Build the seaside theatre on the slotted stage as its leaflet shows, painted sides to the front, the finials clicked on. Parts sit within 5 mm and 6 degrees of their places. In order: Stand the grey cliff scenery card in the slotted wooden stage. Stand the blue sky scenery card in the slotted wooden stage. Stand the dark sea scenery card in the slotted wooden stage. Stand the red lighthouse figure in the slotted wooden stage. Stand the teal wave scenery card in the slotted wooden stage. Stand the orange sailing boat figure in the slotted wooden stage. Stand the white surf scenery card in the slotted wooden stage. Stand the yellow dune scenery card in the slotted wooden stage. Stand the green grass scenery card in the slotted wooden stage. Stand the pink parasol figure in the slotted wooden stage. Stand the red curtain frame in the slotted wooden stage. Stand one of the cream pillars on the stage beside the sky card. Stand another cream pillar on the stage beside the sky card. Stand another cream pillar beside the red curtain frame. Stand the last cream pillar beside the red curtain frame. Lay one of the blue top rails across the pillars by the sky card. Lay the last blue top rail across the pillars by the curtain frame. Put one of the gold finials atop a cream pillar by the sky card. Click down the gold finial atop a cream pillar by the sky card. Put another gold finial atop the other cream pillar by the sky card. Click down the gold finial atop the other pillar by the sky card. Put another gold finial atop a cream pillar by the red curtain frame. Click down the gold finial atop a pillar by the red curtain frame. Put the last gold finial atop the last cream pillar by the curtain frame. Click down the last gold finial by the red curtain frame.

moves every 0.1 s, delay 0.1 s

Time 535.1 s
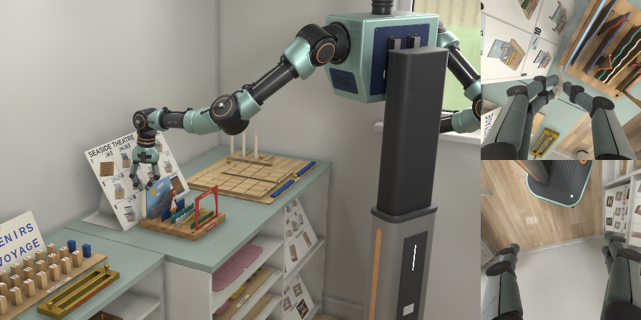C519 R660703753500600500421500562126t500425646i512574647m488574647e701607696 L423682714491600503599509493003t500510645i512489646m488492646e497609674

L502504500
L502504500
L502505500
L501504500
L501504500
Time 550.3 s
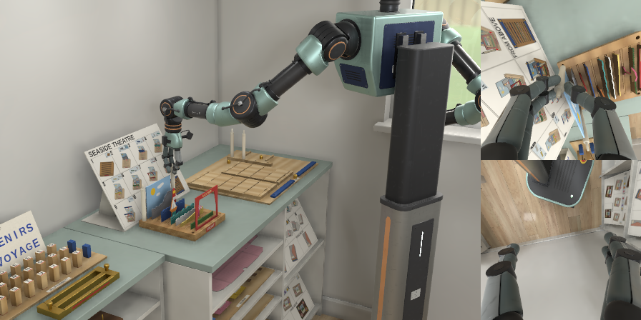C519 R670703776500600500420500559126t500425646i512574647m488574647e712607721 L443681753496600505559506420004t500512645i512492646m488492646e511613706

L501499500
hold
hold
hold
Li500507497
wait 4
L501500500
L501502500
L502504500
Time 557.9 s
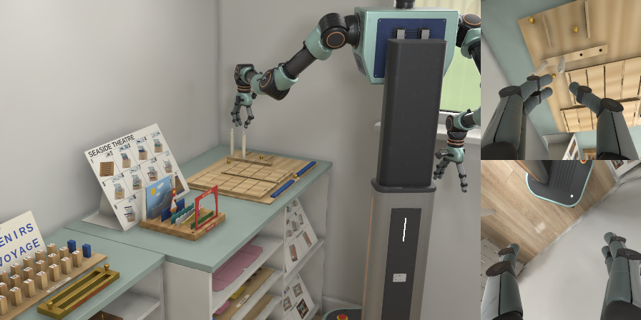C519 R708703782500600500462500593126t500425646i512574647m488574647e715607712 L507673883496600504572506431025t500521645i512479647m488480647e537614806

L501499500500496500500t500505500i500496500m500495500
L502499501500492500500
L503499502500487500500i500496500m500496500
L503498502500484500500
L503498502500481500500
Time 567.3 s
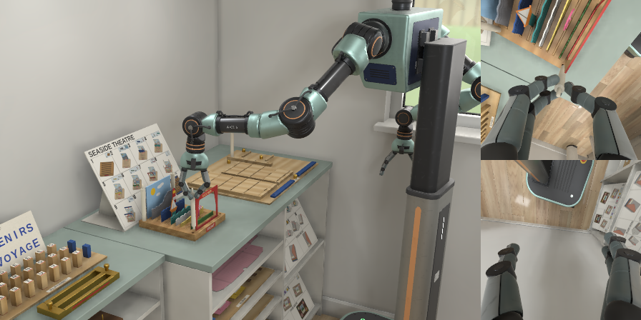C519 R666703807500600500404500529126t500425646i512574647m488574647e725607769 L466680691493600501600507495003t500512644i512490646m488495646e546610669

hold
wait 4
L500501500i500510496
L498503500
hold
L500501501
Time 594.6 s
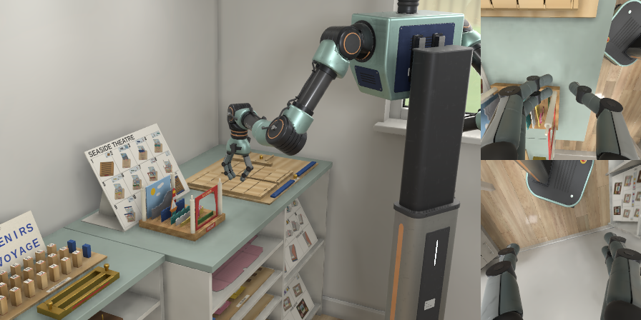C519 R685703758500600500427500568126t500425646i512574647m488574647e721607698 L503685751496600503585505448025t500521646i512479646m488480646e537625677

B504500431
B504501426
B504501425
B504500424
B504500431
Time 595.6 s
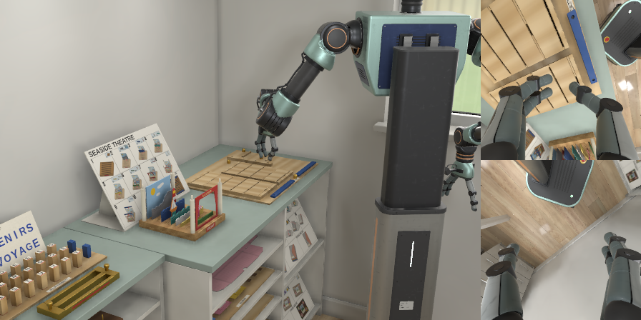C519 R701703738500600500462500592126t500425646i512574647m488574647e709607668 L532684807498600504556505417025t500521646i512479646m488480646e532625726

hold
hold
hold
hold
L505504498500497500500t500498500i500502500m500501500
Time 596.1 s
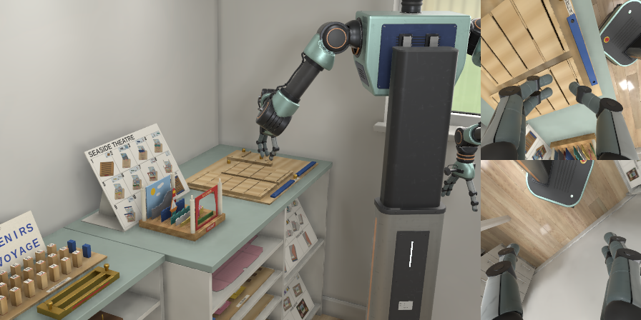C519 R701703738500600500462500592126t500425646i512574647m488574647e708607668 L532685807498600504556505417025t500521646i512479646m488480646e532625726

L510510496500493500500t500497499i500501500
L515515494499489499500t500494498i500504499m500503499
L517517493499486499500t500499500i500501500m500500501
L518519492499484499500t500496499i500503499m500502499
L518519492499482499500t500501500i500500501m500499500
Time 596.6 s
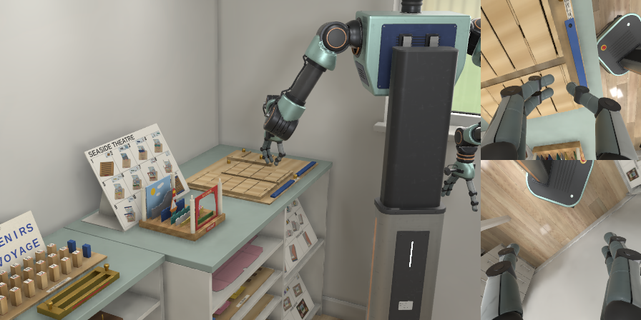C519 R701703738500600500462500592126t500425646i512574647m488574647e708607668 L539692804498600503572503430019t500517645i512482646m488481646e541630724

L518519493499482499500t500502501m500501501
L518518493499484499500m500500501
L516517493499487499500
L513514494499490500500m500501500
L509508497500494500500
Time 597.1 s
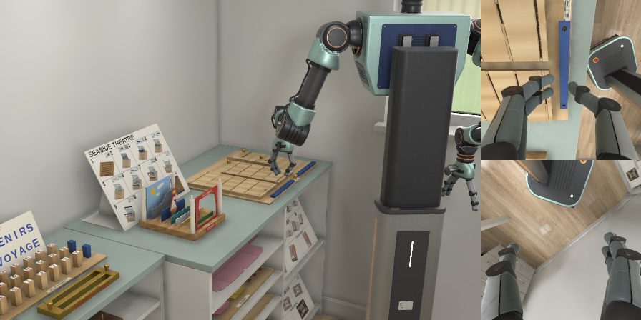C519 R701703738500600500462500592126t500425646i512574647m488574647e708607668 L547702801500600500587500452021t500519646i512482647m488481647e550634722

L504503499500497500500
hold
hold
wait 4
L500500500
hold
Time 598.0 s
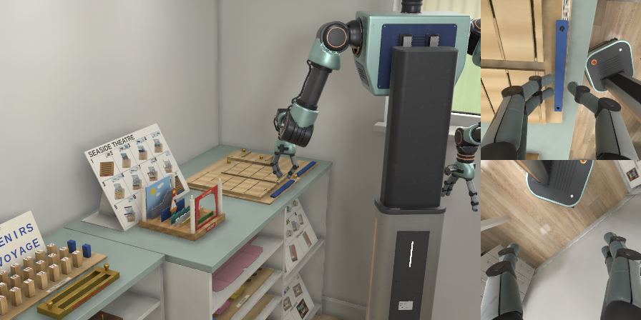C519 R701703738500600500462500592126t500425646i512574647m488574647e708607668 L548703801500600500589500454020t500519646i512482647m488482647e551635722

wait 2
L499505499
L498513498
L498519498
L499522499
L499519500
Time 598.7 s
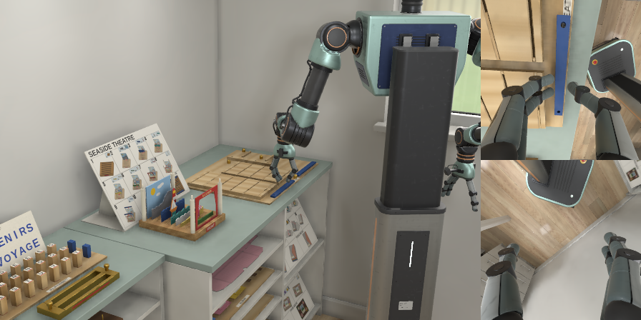C519 R701703738500600500462500592126t500425646i512574647m488574647e708607668 L547709800500600500589500454020t500519646i512482647m488482647e553635723

L500514500
hold
L501502499
hold
hold
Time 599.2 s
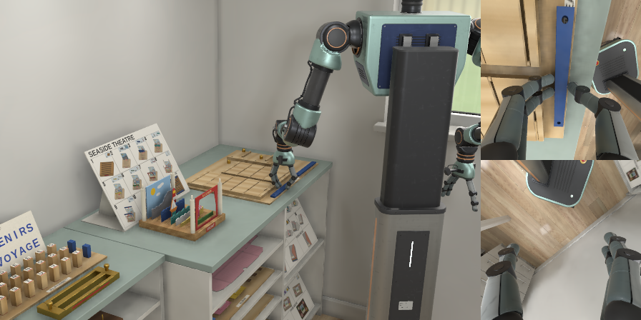C519 R701703738500600500462500592126t500425646i512574647m488574647e708607668 L548714800500600500589500454020t500519646i512482647m488482647e554636724

Lt500496500i500505500m500504500
L500499500t500495500i500506500m500505500
Lt500495500i500506500m500505500
Lt500497499i500503499m500502499
Lt500494497i500505497m500504498
hold
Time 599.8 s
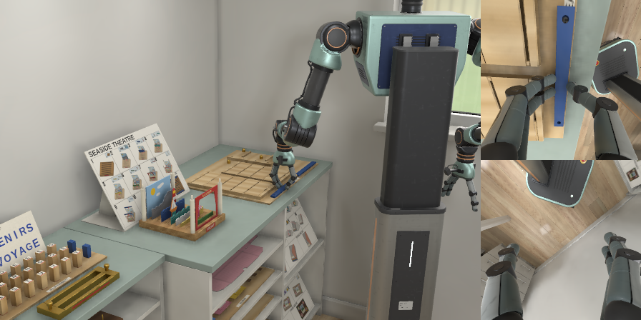C519 R701703738500600500462500592126t500425646i512574647m488574647e708607668 L547714800500600500589500454015t500516646i512485647m488485647e554636723

Lt500493498i500506498m500505499
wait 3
Lt500498499i500504499m500503499
hold
L500501499t500496499i500505499m500504499
L500497499t500495498m500505498
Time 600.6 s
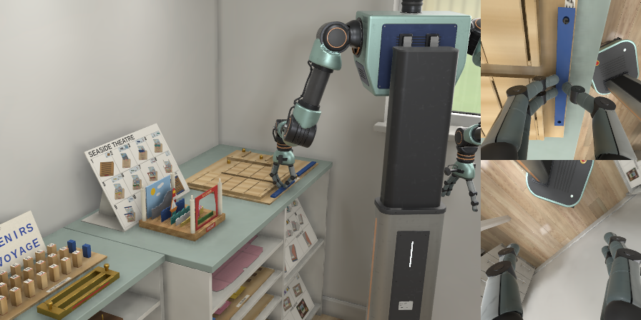C519 R701703738500600500462500592126t500425646i512574647m488574647e708607668 L547713800499600500589501454005t500511644i512489646m488488646e554636723

L501493499t500494498i500505498m500505498
L501488500t500494497m500505498
L499484500t500493497i500506498
L493481503500503499500t500492496i500507497m500506497
L485479506500506499500t500491496
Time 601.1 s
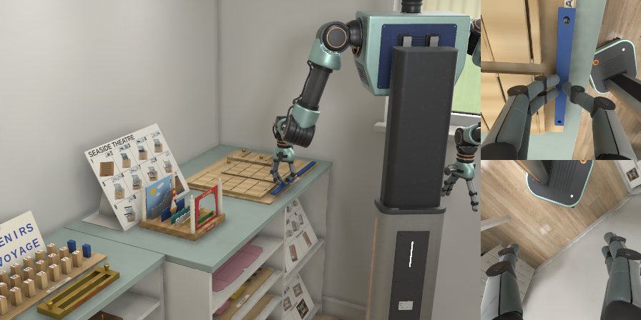C519 R701703738500600500462500592126t500425646i512574647m488574647e708607668 L547708800500600500589500453004t500511644i512490646m488490645e551635722

L473477511500508499500
L462476515500509499500
L457476517500510499500
L456475517500511499500
L459475516500510499500
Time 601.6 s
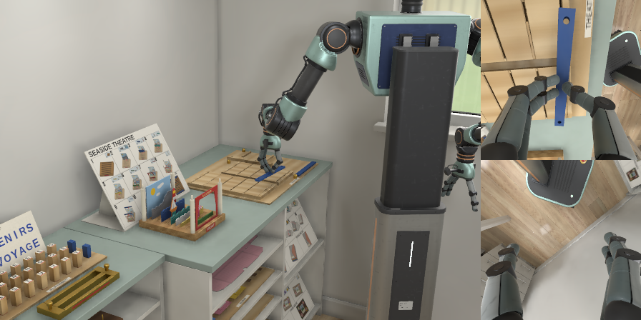C519 R701703738500600500462500592126t500425646i512574647m488574647e709607668 L530696807502600500580499440004t500511644i512490646m488490645e535627730

L464477514500508500500
L473482511500505500500
L482488507500503500500
L491494504
L497497501501501501500
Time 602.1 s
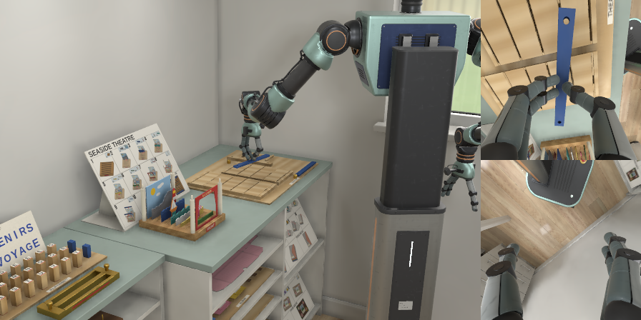C519 R701703738500600500462500592126t500425646i512574647m488574647e709607668 L515688813502600500573498432004t500511644i512490646m488490645e527621736

hold
hold
L501499500500500500500
hold
B500500503
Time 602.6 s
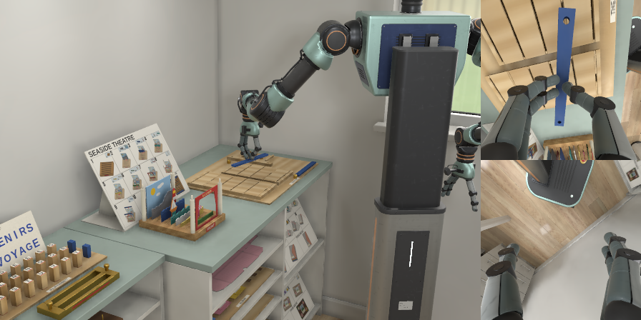C519 R701703738500600500462500592126t500425646i512574647m488574647e708607668 L514688813502600500573499431004t500511644i512490646m488490645e527621735

B501502513
L501499499 B503504528
B504506543
B505507555
B505509565
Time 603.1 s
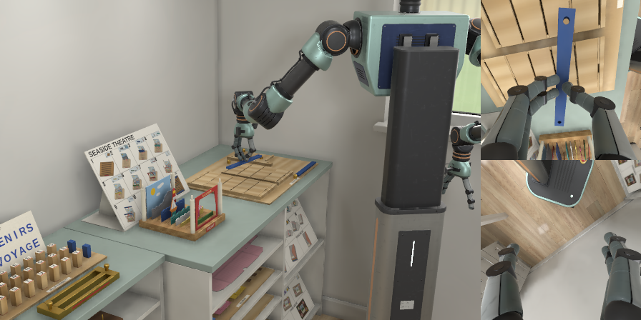C519 R697703744500600500453500589126t500425646i512574647m488574647e711607678 L504687802502600500579499438004t500511644i512490646m488490645e523621724

B506510572
B506510574
B506510576
B506510574
B505509566
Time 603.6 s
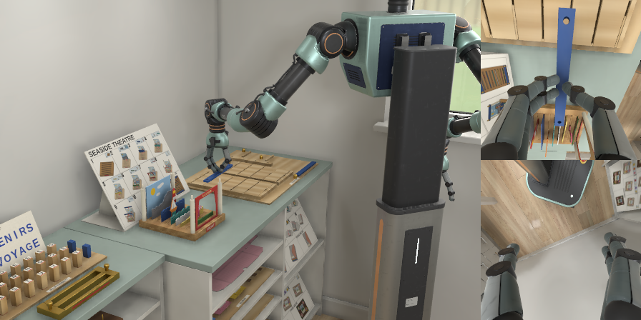C519 R680703761500600500432500573126t500425646i512574647m488574647e712607701 L479688767502600501592499461004t500511644i512490646m488490645e518621695

B505508556
B504506544
B503504531
B501502517
hold
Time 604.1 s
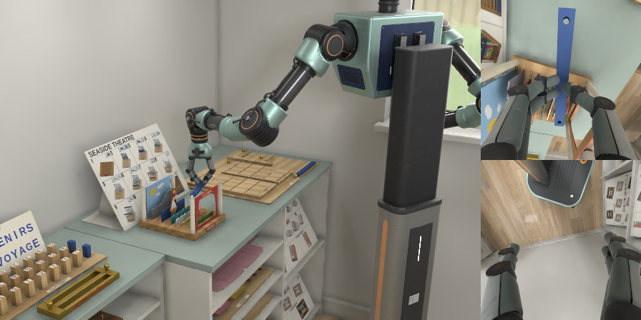C519 R668703769500600500421500561126t500425646i512574647m488574647e709607713 L469688741502600501597499477004t500511644i512490646m488490645e519621680

hold
hold
hold
hold
L493495499500501500500
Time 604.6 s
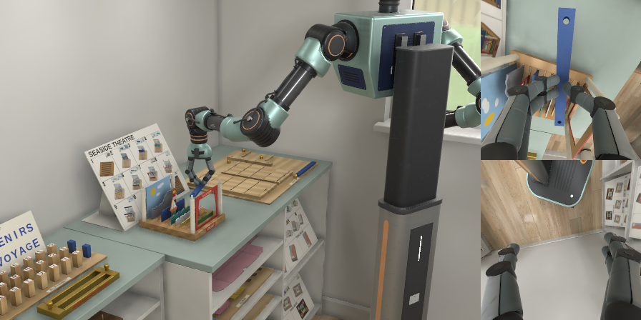C519 R668703769500600500421500561126t500425646i512574647m488574647e709607713 L469687741501600501597499477004t500511644i512490646m488490645e519621680

L484490497500503500500
L473483495500505500500
L465479493500508500500
L459475492500510501500
L457475492500511501500
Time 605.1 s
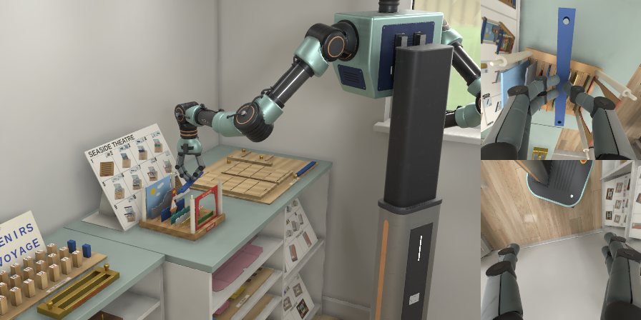C519 R668703769500600500421500561126t500425646i512574647m488574647e709607713 L456680739502600501595499468004t500511644i512490646m488490645e511615684

L456476493500511502500
L458480493499510502500
L465489494499507502500
L474497497499504501500
L485501498499503501500
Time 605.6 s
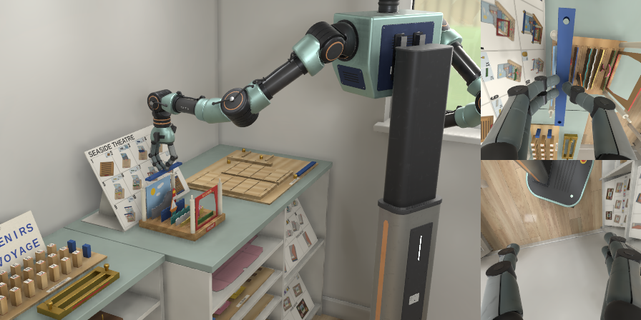C519 R668703769500600500421500561126t500425646i512574647m488574647e709607713 L435672735500600501588500453004t500511644i512490646m488490645e503606696

L494500499
hold
hold
L502498500
hold
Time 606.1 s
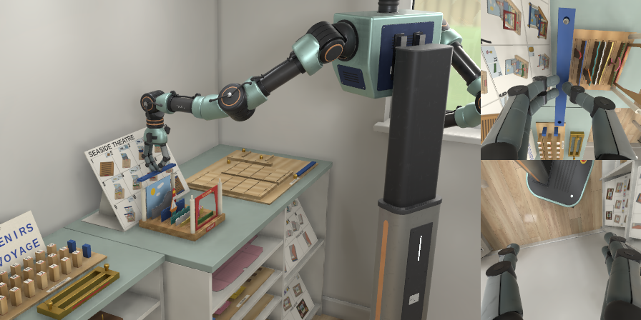C519 R668703769500600500421500561126t500425646i512574647m488574647e709607713 L432672735500600500587500451004t500511644i512490646m488490645e502606698

hold
hold
hold
L502498499
hold
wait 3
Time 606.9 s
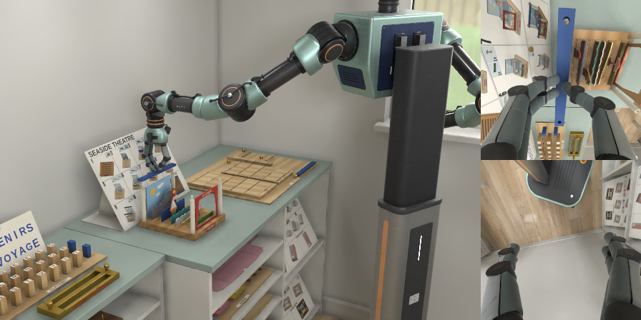C519 R668703769500600500421500561126t500425646i512574647m488574647e709607713 L432672735499600500587500451004t500511644i512490646m488490645e502606697

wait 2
L502499500501500500500
L502502501502499501500
L502504501502499502500
L502504500
L502504500
L502505500
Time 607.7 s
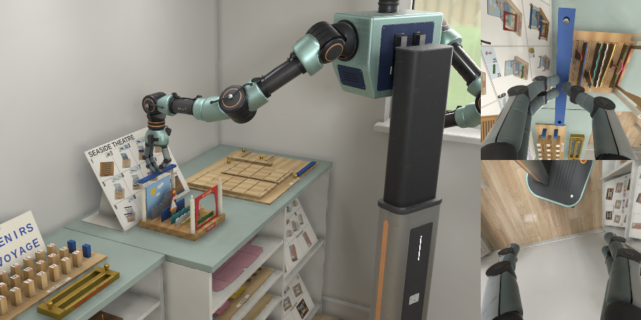C519 R668703769500600500421500561126t500425646i512574647m488574647e709607713 L432674735498600502588503452004t500511644i512490646m488490645e503607696

L501505500
L501504500
L501504500
L501504500
L501505500
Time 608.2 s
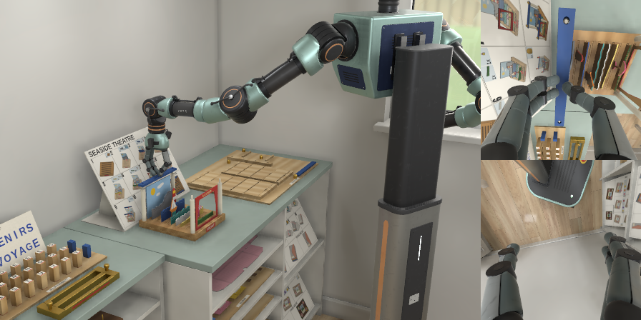C519 R668703769500600500421500561126t500425646i512574647m488574647e709607713 L432677735498600502588503452004t500511644i512490646m488490645e503607698

L501505499
L501504499
L501502500
hold
hold
